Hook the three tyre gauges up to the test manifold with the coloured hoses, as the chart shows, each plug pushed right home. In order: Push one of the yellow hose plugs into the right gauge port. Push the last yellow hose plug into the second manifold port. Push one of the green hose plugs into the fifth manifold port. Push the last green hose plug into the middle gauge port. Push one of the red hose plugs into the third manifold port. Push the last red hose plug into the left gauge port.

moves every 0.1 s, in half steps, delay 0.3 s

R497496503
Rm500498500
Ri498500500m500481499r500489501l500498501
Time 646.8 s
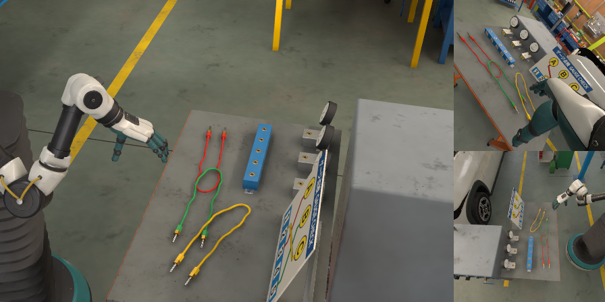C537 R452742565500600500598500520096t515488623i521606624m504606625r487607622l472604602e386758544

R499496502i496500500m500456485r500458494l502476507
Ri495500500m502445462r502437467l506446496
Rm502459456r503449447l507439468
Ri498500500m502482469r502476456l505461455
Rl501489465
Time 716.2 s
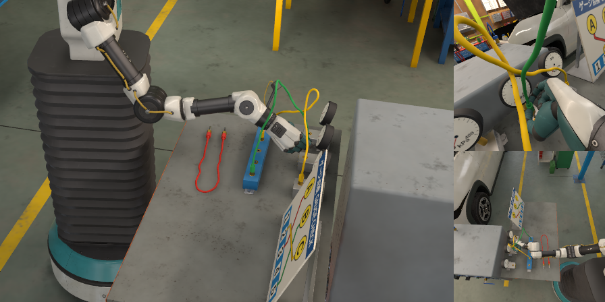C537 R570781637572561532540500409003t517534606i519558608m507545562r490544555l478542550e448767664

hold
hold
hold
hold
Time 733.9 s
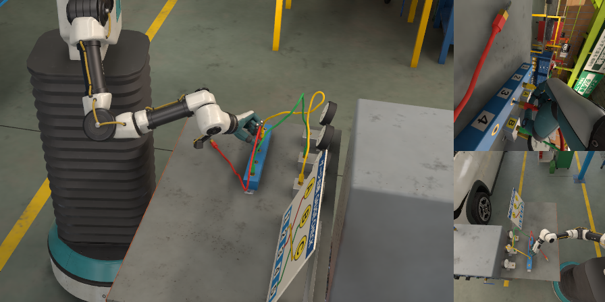C537 R535786644578562491509503600003t517534605i518559608m506545563r490543556l478542551e420763629

R495522502t503517491i503483491
R495526502t504518490i504482490
R496528500i503482489
R496526500i504481488
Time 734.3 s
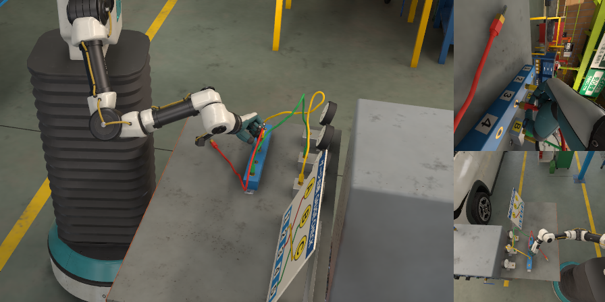C537 R535788644574566492508503600002t516534606i519558607m506545563r490543556l478542551e422764630

R495524502
hold
hold
R497506501499500502500
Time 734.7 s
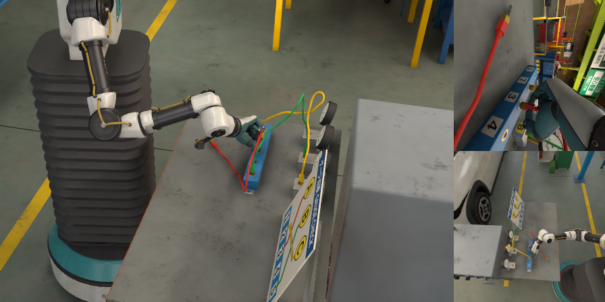C537 R535791644574566492508503600002t515534606i518558608m506545563r490543556l478542551e421764631

R497494501500500500500
R499490502t504513493i503487492m500499503r500499502l500499501
Rt503504498i501498497m500498507r500499504l501498505
Rt501496500i499507500m500499507r500497507l501497506
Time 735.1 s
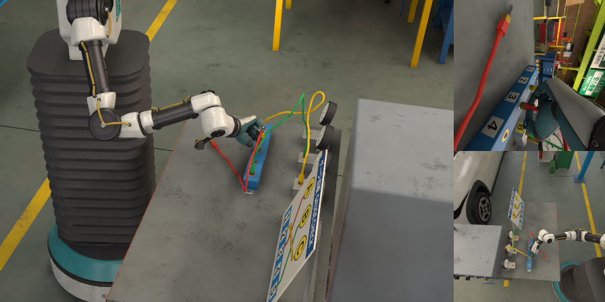C537 R535791644574566492508503600002t515534606i518558608m506545563r490543556l478542551e421764630

R497494503t501494500i499508500r500498508l501499507
Ri499507500m500500502r500499507l500500504
Ri499503500m500500502r499501506l500500503
Rm500500504r499500504l500500501
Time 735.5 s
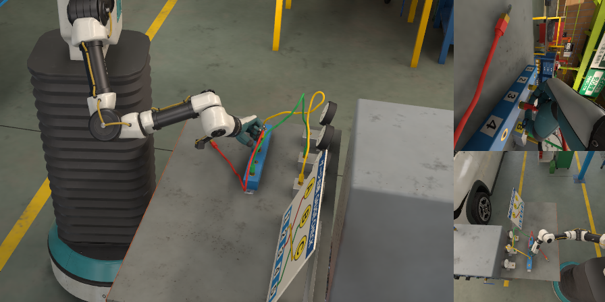C537 R535790644575566492508503600005t517532606i518561607m506543569r490540561l479539556e421764630

R499496502502500501500t500497500i500502500r499501504
R492490503507502505500r500501503
R483484506512506509500
R472480510519512516500
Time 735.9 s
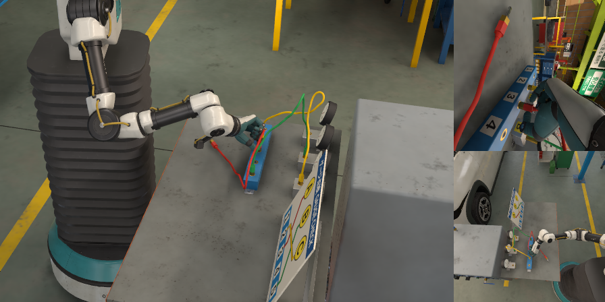C537 R535790644575566492508503600012t518528606i517566608m506543573r490540566l479539560e420764630

R461478510523516522500
R458484513526520526500r500500498
R460490514526522526500
R463496517526522526500
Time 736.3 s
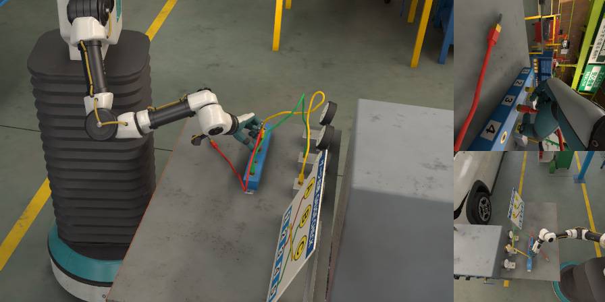C537 R531788645569572495514494599015t518525606i517568608m506544574r490541569l479539560e417761625

R467500517524522527500r500500499
R469504518524522527500
R469508518523522529500
R469508518521522528500
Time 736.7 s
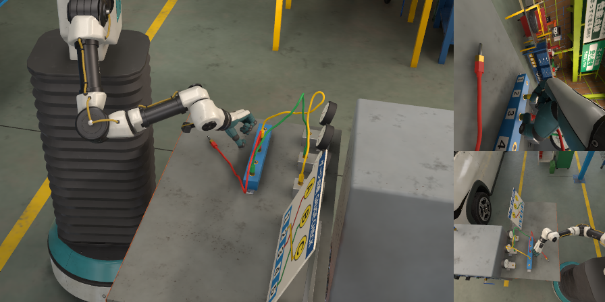C537 R523787648555583499530481594015t518525606i517568608m506544574r490541567l479539559e412758621

R471508519519524529500
R469508518519524529500
R468508520518524531500
R467510519518524531500
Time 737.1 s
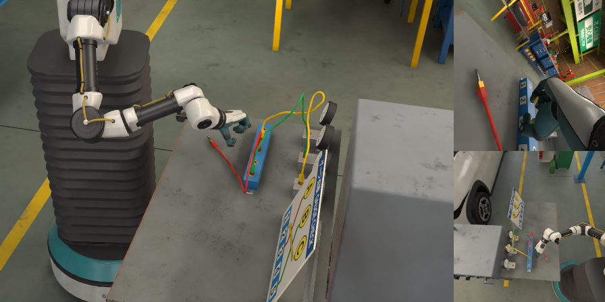C537 R516789651539592505548475584015t518525606i517568608m506544574r490541567l479539559e409758621

R469510518518524531500
R469512518518524531500
R470512516518524531500
R470512516516522530500
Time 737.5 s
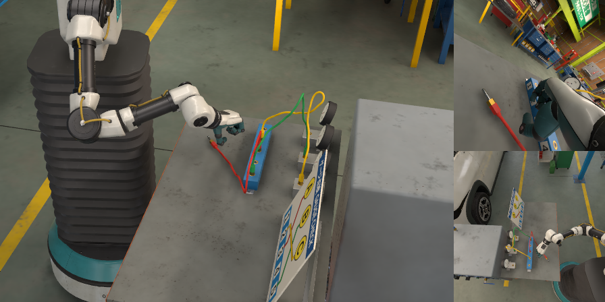C537 R509791654521597512566477572015t518525606i517568608m506544574r490541567l479539559e406759621

R473512513515522532500
R476512512515524532500
R482514508513524531500
R487512506511520526500
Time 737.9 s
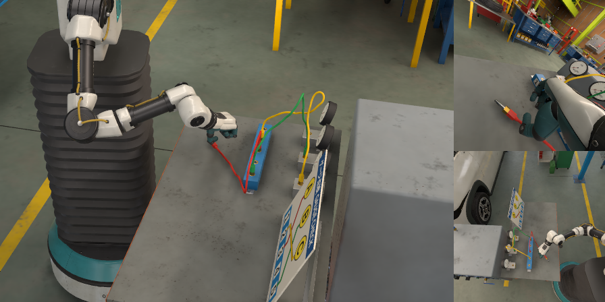C537 R503794657503598521580485558015t518525606i517568608m506544574r490541567l479539559e405760622

R494510504509516521500
R497504503506508513500
hold
hold
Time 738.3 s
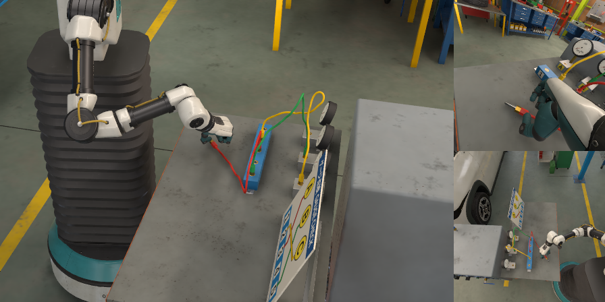C537 R499797659488594530589497545015t518525606i517568608m506544574r490541567l479539559e405761624

R501496503500500500500
hold
R501506503
R501520503
R501530503
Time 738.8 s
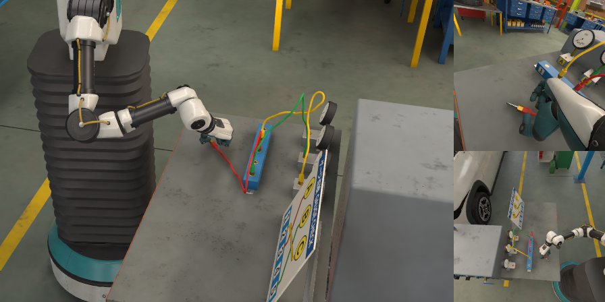C537 R499797659485593533591500543015t518525606i517568608m506544574r490541567l479539559e406762624

R501530503
R499524502
R499518502
R500510500
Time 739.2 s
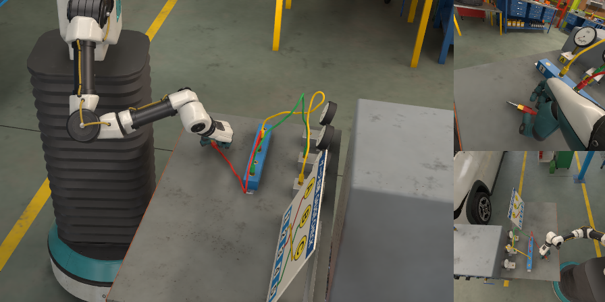C537 R499802659485593533591500542015t518525606i517568608m506544574r490541567l479539559e405764628

hold
Rt499500500
hold
Rt499505500i500495500
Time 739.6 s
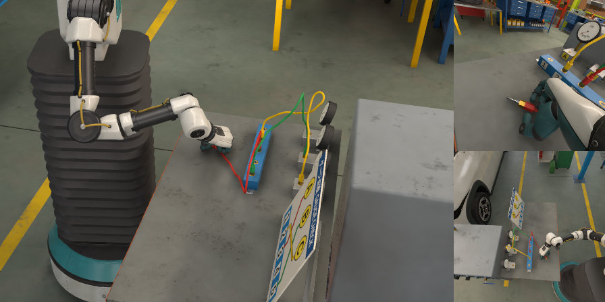C537 R499805659485593533590500543016t518525606i517568607m506544574r490541567l479539559e405766629

R499500502
hold
Ri501495500
hold
Rt500498500i501495500
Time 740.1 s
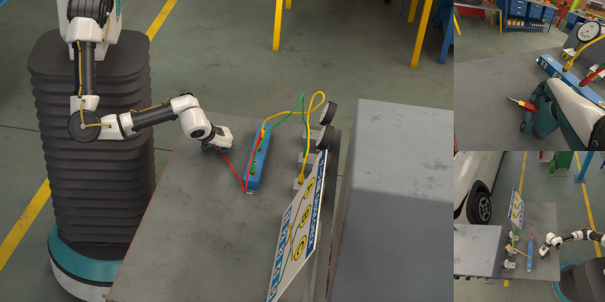C537 R499805659485593533590500543009t518529606i518564607m506544574r490541567l479539559e405766629

Rt499497500i500495500
Rt500497501
Ri500496500
R499500502i501496500
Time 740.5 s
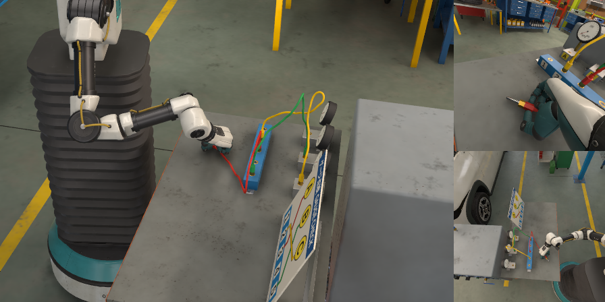C537 R499805659485593533590500543007t518529605i519558607m506544574r490541567l479539559e405766629

Ri501495500
Rt500503499i501497498r500500499
Rt500511496i501492494m500500497r500500497l500500498
Rt501518493i502487490l501500497
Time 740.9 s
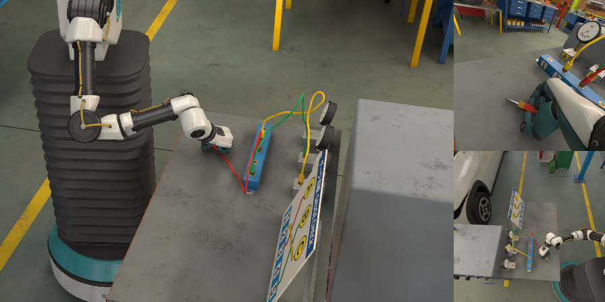C537 R499805659485593533590500543006t518528606i519554608m506544574r490541567l479539559e406766629

R499494502t501517492i503485489m500500497r500500497
R499486502t501518491i504482488m500500497r500500497l501501497
R500474504t501515492i503482489m500500497r500500497
R500460504t501510494i502486492m500500497r500500497l500500498
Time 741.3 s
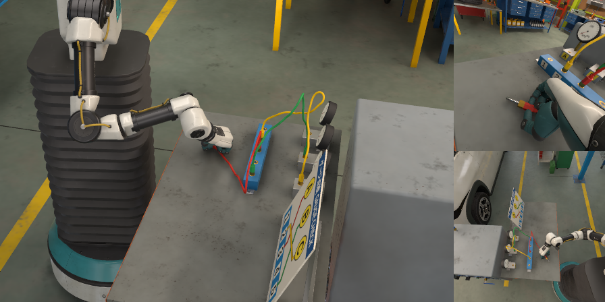C537 R499805659485593533591500543002t518533606i519555607m506544571r490541564l479539557e405766629

R499450502t501506496i502489494m500500497r500500497l500500498
R499442502m500500497l500500498
R499452502t500506496m500500497r500501497l500501498
Rm500500497l500501498
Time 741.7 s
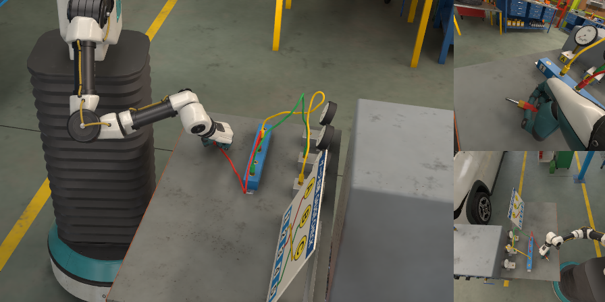C537 R499799659485593532591500543002t518533607i519556609m506544567r490540560l479540554e406763626

hold
Rm500501498r500501498l500501499
hold
hold
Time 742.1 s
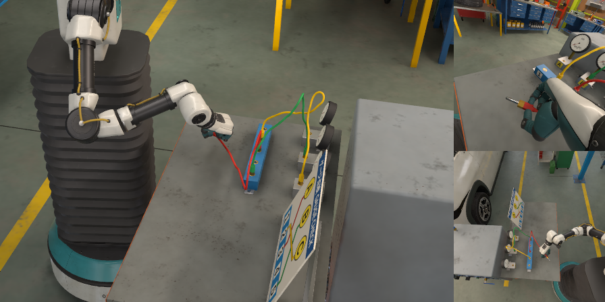C537 R499793659485593533591500543002t518533607i519556609m506544563r490541557l478541551e406759622

hold
R502496501
hold
R500498500
hold
R499498502
hold
